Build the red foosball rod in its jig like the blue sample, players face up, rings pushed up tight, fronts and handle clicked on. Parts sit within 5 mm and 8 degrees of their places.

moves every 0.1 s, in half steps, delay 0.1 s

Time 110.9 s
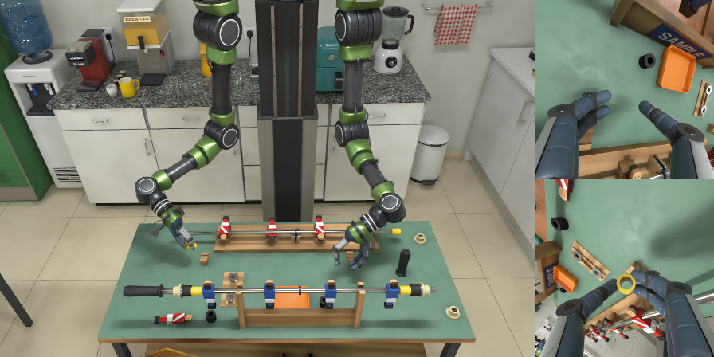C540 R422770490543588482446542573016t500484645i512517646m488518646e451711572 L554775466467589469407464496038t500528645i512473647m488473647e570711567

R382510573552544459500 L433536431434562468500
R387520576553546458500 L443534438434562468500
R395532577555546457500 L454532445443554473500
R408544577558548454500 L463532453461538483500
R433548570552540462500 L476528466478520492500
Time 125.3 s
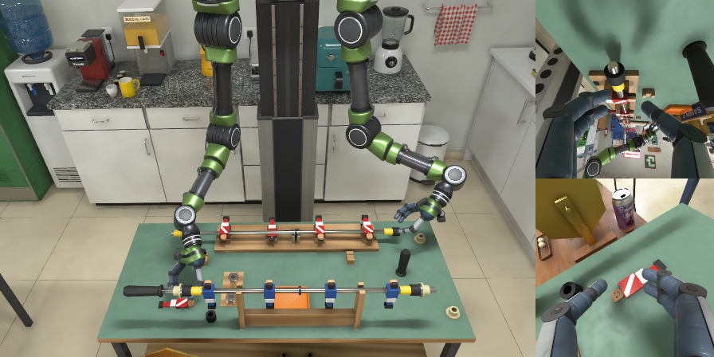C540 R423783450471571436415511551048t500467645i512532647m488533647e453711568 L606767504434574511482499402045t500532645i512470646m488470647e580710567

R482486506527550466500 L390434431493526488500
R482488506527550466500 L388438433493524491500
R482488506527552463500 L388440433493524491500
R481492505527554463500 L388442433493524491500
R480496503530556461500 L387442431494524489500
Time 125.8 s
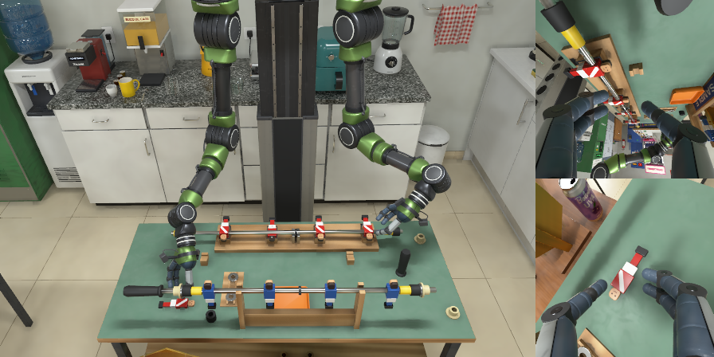C540 R419781451473589462442516580048t500467645i512532647m488532647e452710565 L584754490444580520464497407045t500532645i512470646m488470647e574711567

R479500499532560460500 L387442431494524489500
R479508496534564456500 L386444429494524489500
R481516492534564456500 L387444431494524489500
R486522488527552463500 L386444432491526489500
R490524487520538474500 L386444432493528488500
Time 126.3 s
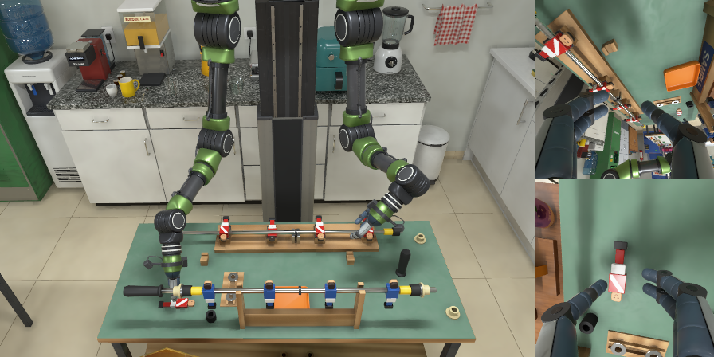C540 R415783451492599492484507599048t500467645i512532647m488532647e447707553 L561743475455586526447498415045t500532645i512470646m488470647e573710559

R497518492 L386442432492530486500
L390442434492532486500
R500500500502504499500 L404448443493528488500
R501498502 L423456457494524489500
L451470473
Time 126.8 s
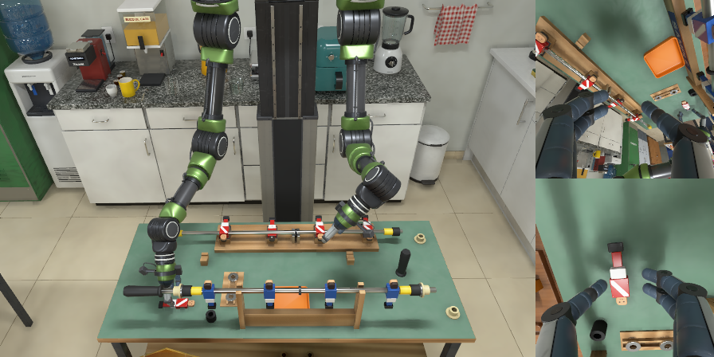C540 R414786449500600500498500600048t500467645i512532647m488532647e444704545 L539732461470591530430501428045t500532645i512470646m488470647e568705542

hold
hold
hold
hold
hold
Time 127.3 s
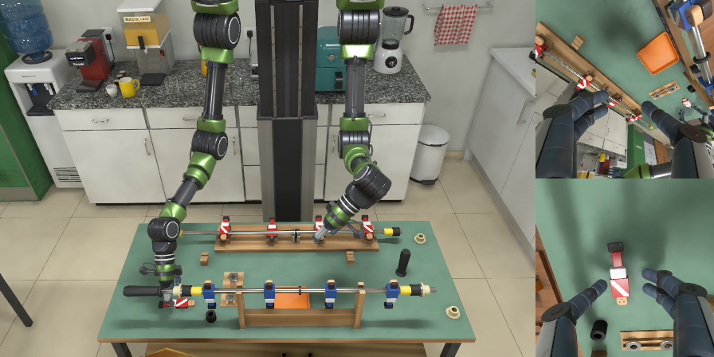C540 R415786449500600500498500600048t500467645i512532647m488532647e444704545 L535729458474592530427501432045t500532645i512470646m488470647e566703537

hold
R501498502 L502500503
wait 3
R501512492
R502524483
R502536483
R500536490
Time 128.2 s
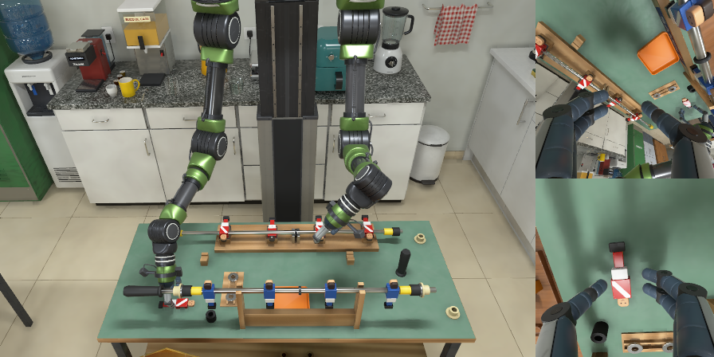C540 R415788448500600500498500600048t500467645i512532647m488532647e443703543 L535729459473592530427501432045t500532645i512470646m488470647e566703537

R500526497
L501498502
hold
hold
hold
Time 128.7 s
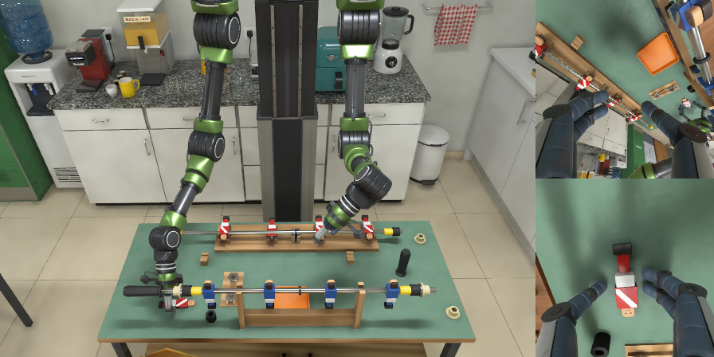C540 R415793447500600500498500600048t500467645i512532647m488532647e442702539 L535729458473592530427501432045t500532645i512470646m488470647e566703537

Rt500505500i500495500m500495500
hold
R500498503t500505500i500495500m500495500
Rt500505500i500495500m500494500
Rt500505500i500495500m500494500
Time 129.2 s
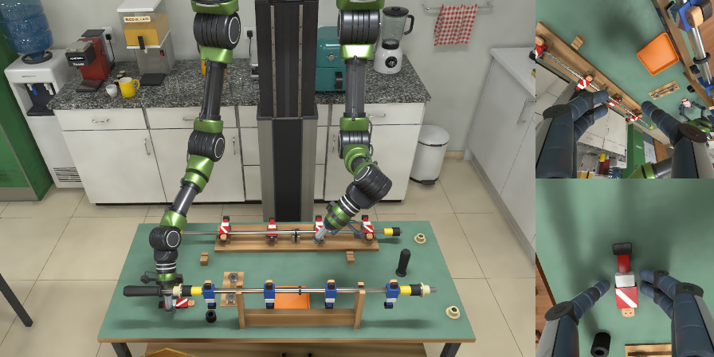C540 R415793447500600500498500600039t500472645i512527647m488528647e442702539 L535729458473592530427501432045t500532645i512470646m488470647e566703537

Rt500505500i500495500m500494500
Rt500505500i500495500m500494500
Rt500505500i500495500m500494500
Rt500499500i500495500m500499500 L487500500497506500500
Rt500499500i500495500m500500499 L466500496492514499500
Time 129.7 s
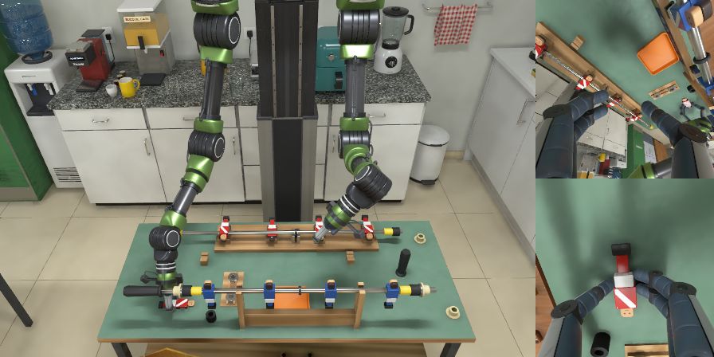C540 R415793447500600500498500600026t500477646i512520647m488522647e442702539 L535729458473592530427501432045t500532645i512470646m488470647e566703537

Rt500505498i500498499m500495498 L431500490486528496500
Rt500512496i500495497m500491497 L398500484478540492500
Rt500517494i500491496m500486496 L374500479475548491500
Rt500512497i500493498m500489497 L363502478473548491500
R501492504m500488497 L359502476474548493500
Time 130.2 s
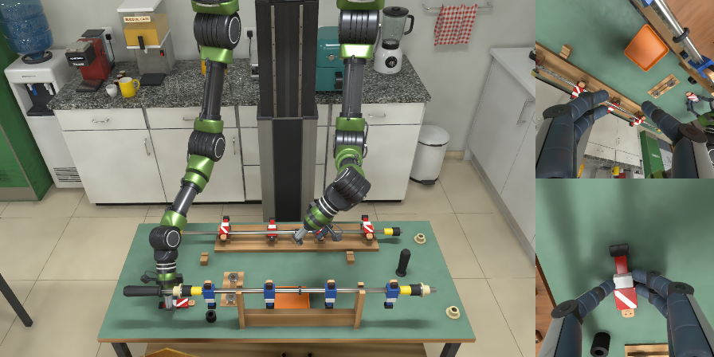C540 R415793447500600500498500600023t500479645i512518646m488521647e442702539 L521730455483595525415498448045t500532645i512470646m488470647e560701533

R502478506i500492498 L360502478474548493500
R507468512505488509500 L360502478474548493500
R512466519511468524500 L361500479473550491500
R517468528518448539500 L373500481474548493500
R522472534520434548500 L394500484478542495500
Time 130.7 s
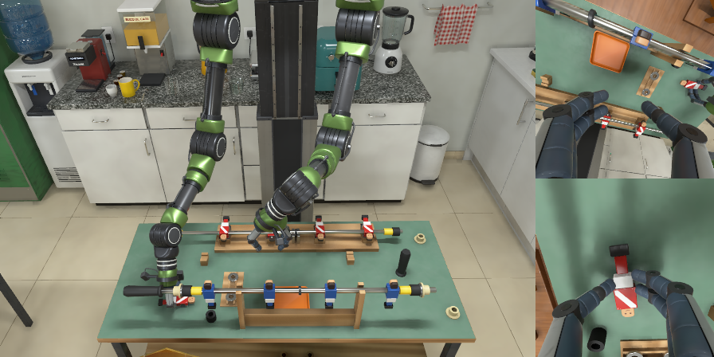C540 R415789448495600502491498600023t500479645i512517646m488521647e444703542 L491731449496599511402498481045t500532645i512470646m488470647e545693525

R527472540522426551500 L426500490482530496500
R531472546524422550500 L459498497
R535472551524420550500
R539472556526420549500t500513495i500492497m500487496 L497498502498502501500
R540472560526420546500t500514494i500490496m500486495
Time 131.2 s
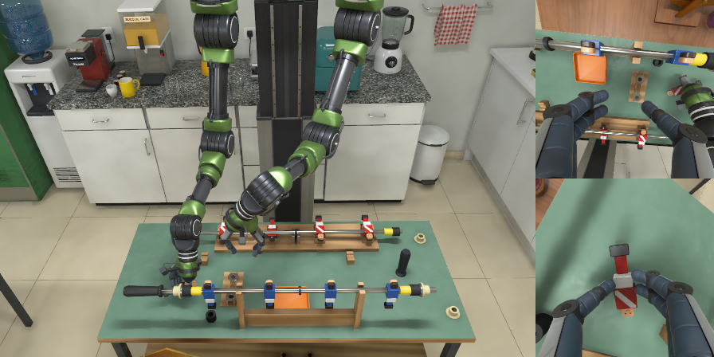C540 R419783456459591504448473581023t500479645i512517646m488521647e451707551 L476731446500600500400500502045t500532645i512470646m488470647e536687521

R542472563526418543500t500516494i500489496m500485495
R542472566525416541500
R543474568527416540500
R546474568527416537500
R549474568527414537500
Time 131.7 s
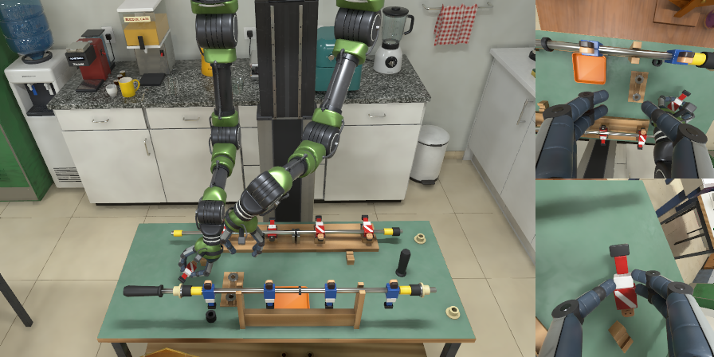C540 R427778469434574486426441534022t500480645i512517646m488521647e456711568 L476731446500600500400500502045t500532645i512470646m488470647e536687521

R549474568527414535500
R549476566526414533500
R547476563526414530500
R547478560528412529500
R547478557528412529500
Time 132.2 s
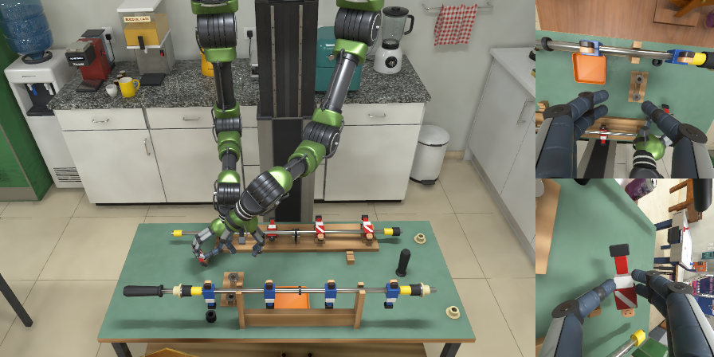C540 R437772482435563456440423478022t500480645i512517646m488521647e456711587 L476731446500600500400500502045t500532645i512470646m488470647e536687521

R546480553528412529500
R546480548528412526500t500512496i500491497m500486495
R546482545528410526500t500511497i500492498m500487496
R547482540530410525500t500512496i500491497m500486495
R546482535530410525500t500514495i500490496m500485494
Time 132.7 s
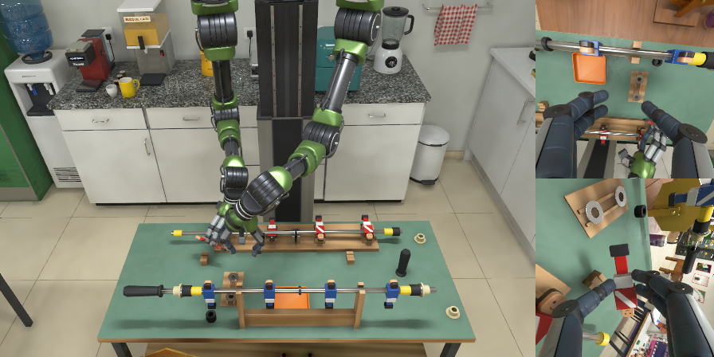C540 R447768492459563434485424437022t500479645i512517646m488520647e453708602 L476731446500600500400500502045t500532645i512470646m488470647e536687521

R545482531531412526500t500515494i500489496
R545482528531412526500
R544482527530418525500m500485495
R539484523527428522500
R530486519521448517500
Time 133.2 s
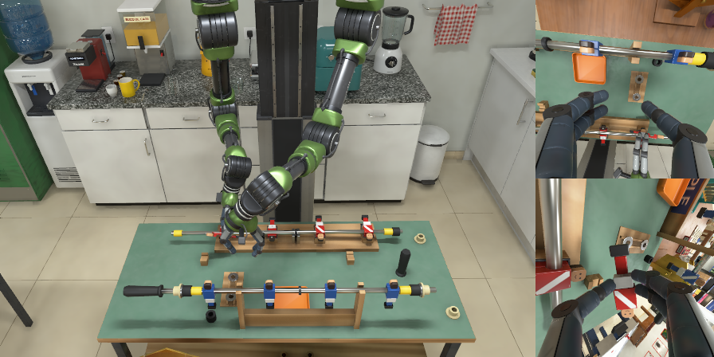C540 R456765498490573433542441431022t500479645i512517646m488520647e450706607 L476731446500600500400500502045t500532645i512470646m488470647e536687521

R518492514512470509500t500513496i500492497m500487495
Rt500510497i500494498m500488496
hold
hold
hold
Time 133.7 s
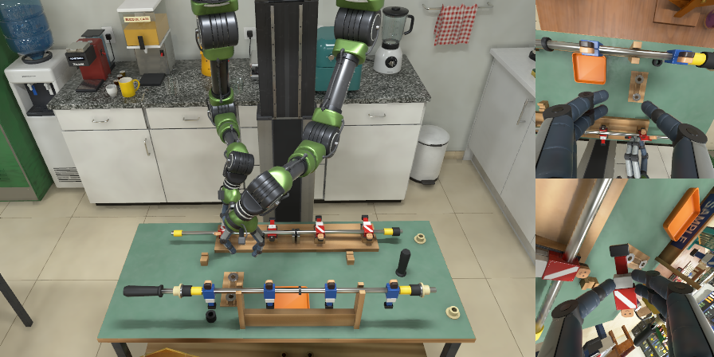C540 R460763500500579438561451438023t500479645i512517646m488520647e449706607 L476731446500600500400500502045t500532645i512470646m488470647e536687521

B500501500
B500508500
R503498500 B500522500
B500537501
L517496502 B500548501
B500555501
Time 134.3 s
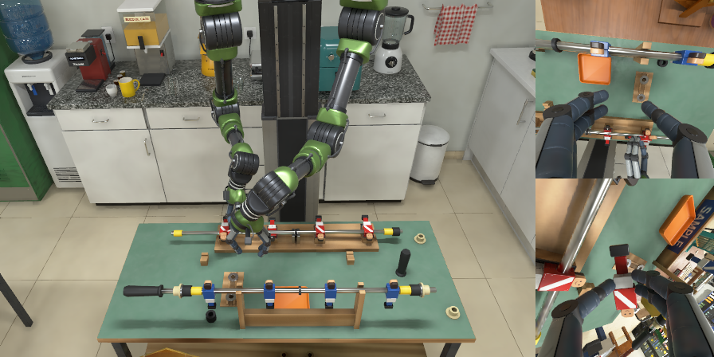C540 R467764500501579438561450438023t500479645i512517646m488520647e458706607 L483731446501600500400501502045t500532645i512470646m488470647e545687521

B500557501
B500552501
R492502503500500500500 B500543501
R488502504 B499531501
B499516500
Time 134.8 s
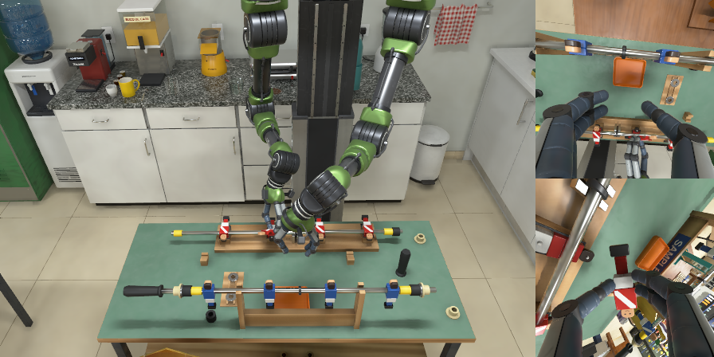C540 R500763499500579438562451438023t500479645i512517646m488520647e486706606 L516731445499600500400499501045t500532645i512470646m488470647e574687520

R490500503
hold
hold
hold
hold
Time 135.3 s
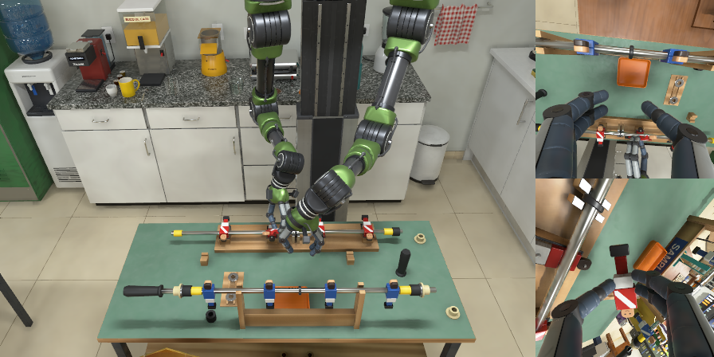C540 R501764499501579438561451438023t500479645i512517646m488520647e490706606 L517731446500600500400500501045t500532645i512470646m488470647e578687520

hold
hold
hold
hold
hold
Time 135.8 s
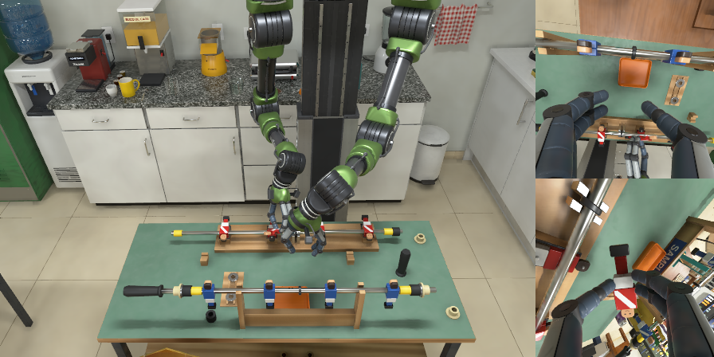C540 R502763499500579438562451438023t500479645i512517646m488520647e490706606 L519731446500600500400500501045t500532645i512470646m488470647e578687520

hold
hold
R502498503501498502500
R499500511509488505500
R495504519520474510500
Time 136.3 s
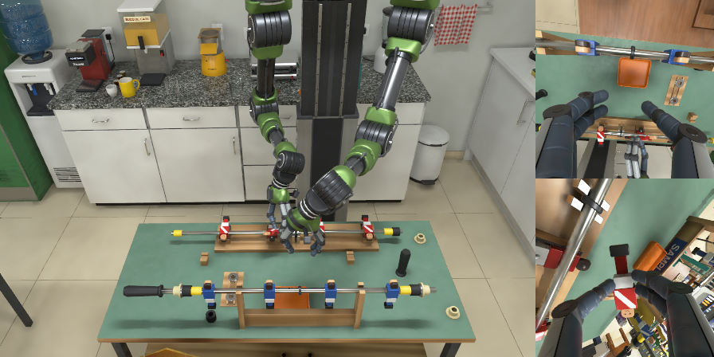C540 R502763499501579439562451438023t500479645i512517646m488520647e490706606 L518731446500600500400500501045t500532645i512470646m488470647e578687520

R489504534532454515500
R485506545545438521500t500511497i500493498m500487496
R480506559551430526500t500513496i500492497m500486495
R481510566554426526500t500515495i500490497m500485495
R479518567557426527500
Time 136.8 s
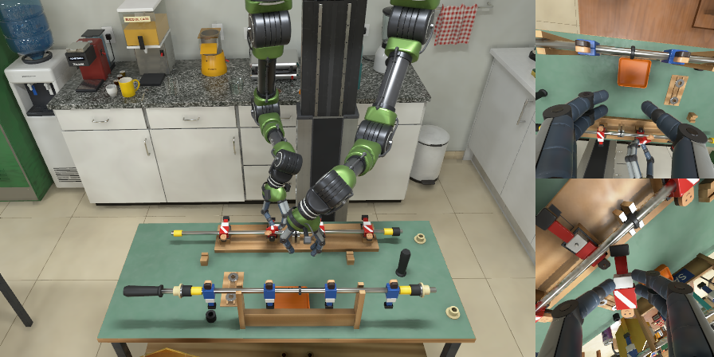C540 R499765506508591460584473453023t500479645i512517646m488520647e492707605 L518731446500600500400500501045t500532645i512470646m488470647e578687520

R483528562554428526500
R486538547545440521500m500484494
R492540529532456515500
R497530515519474511500t500513496i500492497m500486495
Rt500510497i500494498m500488496
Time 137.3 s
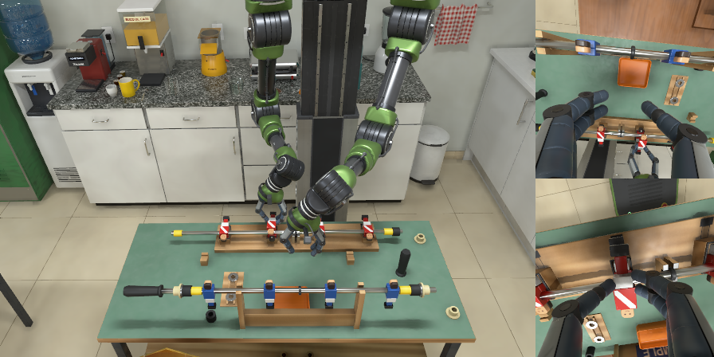C540 R496771518502600496600498493022t500479645i512517646m488520646e492707603 L518731446500600500400500501045t500532645i512470646m488470647e578687520

hold
hold
hold
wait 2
R504500502
hold
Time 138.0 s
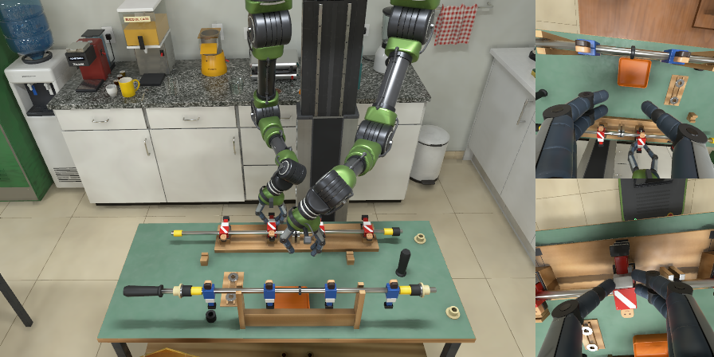C540 R495773519499600500600501498023t500479645i512517646m488520646e492708602 L518731446500600500400500501045t500532645i512470646m488470647e578687520

hold
hold
R502508503498502497500
R504516505
R504520505498502497500
R502518503
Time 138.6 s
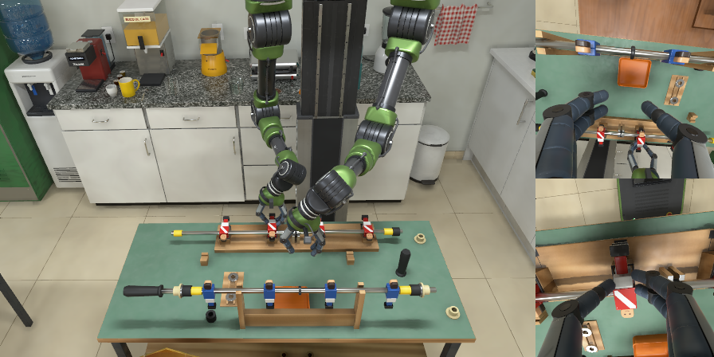C540 R496775519501600499600499497023t500479645i512517646m488520646e491708602 L518731446500600500400500501045t500532645i512470646m488470647e578687520

R501518502
R501520502
hold
Rt500511497i500493498
R502500503t500514496i500493498m500487496
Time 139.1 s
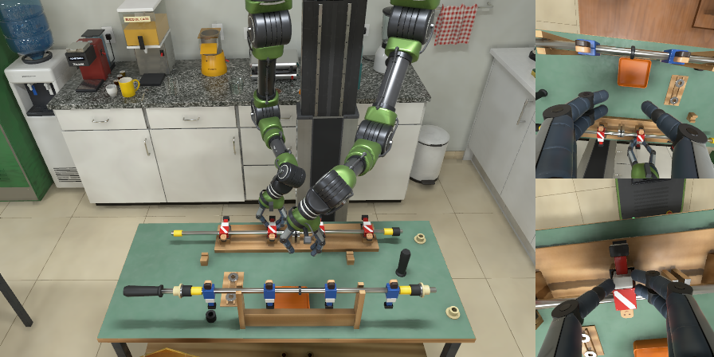C540 R496778519501600498600499497023t500479645i512517646m488520646e492708602 L518731446500600500400500501045t500532645i512470646m488470647e578687520

R502494503t500515495i500491497m500486495
R502492503t500516494m500485495
hold
Rt500514495i500492497m500486495
Rt500516495i500491497m500485495
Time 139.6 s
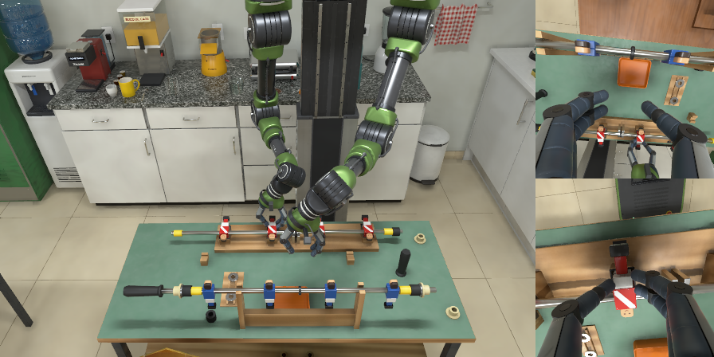C540 R496778519501600499600499497022t500479645i512517646m488520646e492708602 L518731445500600500400500501045t500532645i512470646m488470647e578687520

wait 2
Rt500508498i500495499m500492498
Rt500500499i500499500m500500499
Rt500498500i500501500m500501500
Rt500498500i500503500m500503500
Rt500497500i500504500m500504500
Rt500493500i500510500m500508500
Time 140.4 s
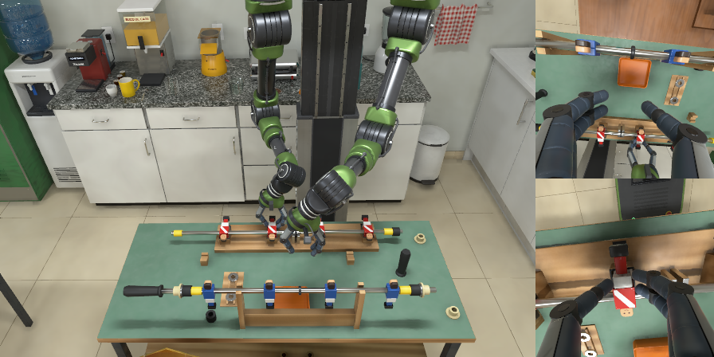C540 R496777520501600498600499497028t500476646i512519646m488522647e491708603 L518731446500600500400500501045t500532645i512470646m488470647e578687520

Rt500490500i500512500m500509500
Rt500494500
hold
hold
R502488499
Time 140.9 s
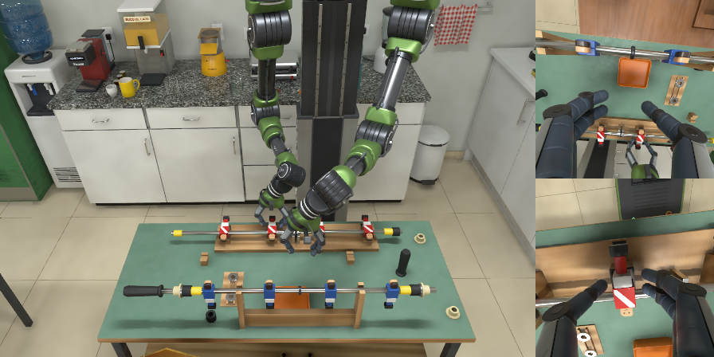C540 R496777519501600498600499497047t500467646i512531646m488531647e491708603 L518731446500600500400500501045t500532645i512470646m488470647e578687520

R500466497499502498500
R496442488491514492500
R487422477477538480500
R479406460464558470500
R470396445457568465500
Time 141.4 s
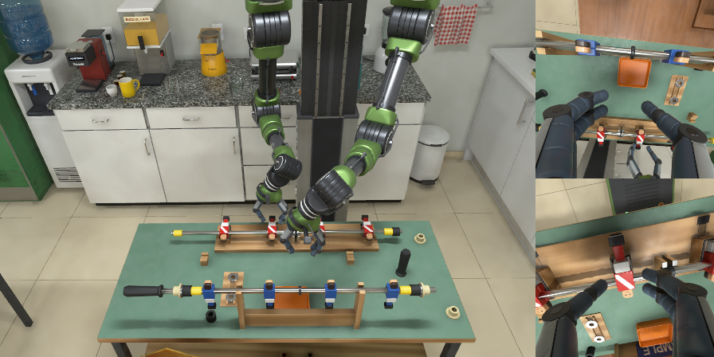C540 R495768516507599491599491485047t500467646i512531646m488531647e493707604 L518731446500600500400500501045t500532645i512470646m488470647e578687520

R466390435456570463500
R463388427456568463500
R463388424457568465500
R461390421456568463500
R462394423456570463500
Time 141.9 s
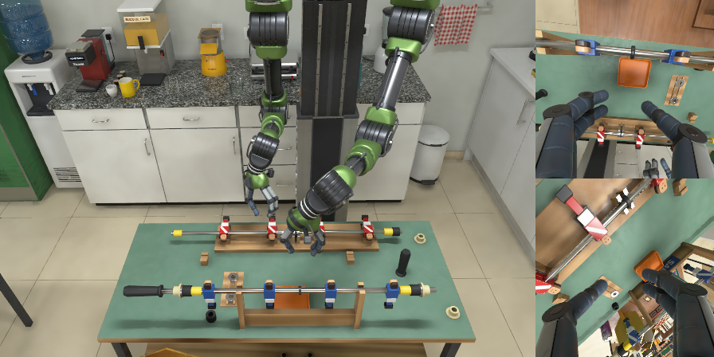C540 R488745501519587454574457449047t500467646i512531646m488531647e501708602 L518731446500600500400500501045t500532645i512470646m488470647e578687520

R465396423455574462500
R469400428453576460500
R471404431451576460500
R474416441455570462500
R479428450461560467500
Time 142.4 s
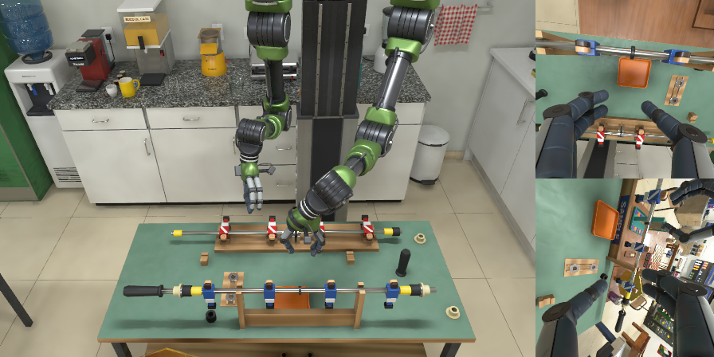C540 R481724484506562422527423442047t500467646i512531646m488531647e503709595 L518731446500600500400500501045t500532645i512470646m488470647e578687520

R486446466471544477500
hold
R498486494492510493500
hold
hold
